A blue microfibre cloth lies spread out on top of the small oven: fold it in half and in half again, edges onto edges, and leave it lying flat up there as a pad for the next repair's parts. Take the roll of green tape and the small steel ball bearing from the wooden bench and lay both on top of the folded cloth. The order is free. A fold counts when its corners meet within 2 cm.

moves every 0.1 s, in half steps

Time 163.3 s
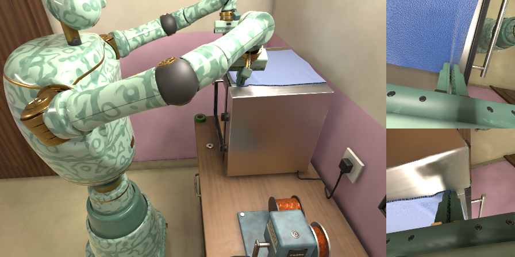C537 R538591437496591542400498497003e490552364 L534592510498596474400497497006e471566541

R507508501 L507506501
R506508499
L504506500
hold
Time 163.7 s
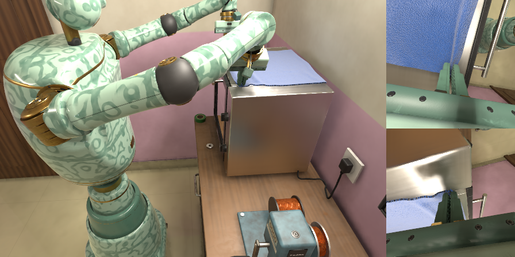C537 R538591437496591542400498497003e490552364 L535592510498596474400497497006e471566540

hold
hold
R503502501500500500500 L503502501
R502496499501500497500 L503496501501500497500
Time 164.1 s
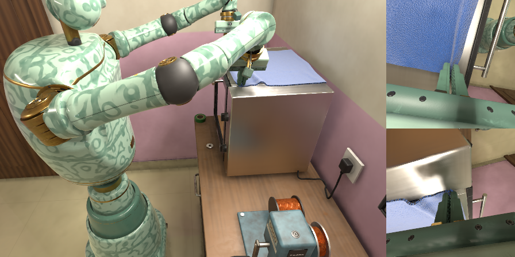C537 R538591437496591542400498497003e490552364 L535592510498596474400497497006e471566540

R497484499501502493500 L498482501501500493500
R491466500501502488500 L491466500501500488500
R480448500501500484500 L479450499501500484500
R473438499500500480500 L473438499500500480500
